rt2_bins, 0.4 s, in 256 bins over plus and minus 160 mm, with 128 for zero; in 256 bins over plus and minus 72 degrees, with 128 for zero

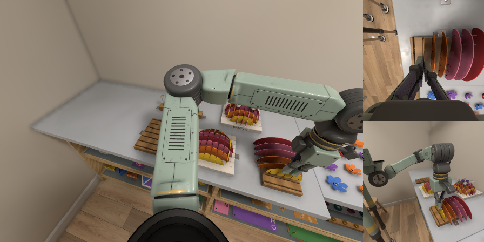R 438 -368 84, 0 0 -100, 93 -36 0, 1. Base. Camera 238 -5 514, 72 -4 -70, -6 -100 0

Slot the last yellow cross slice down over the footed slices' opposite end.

0 143 153 177 128 128 146 255 128 128 128
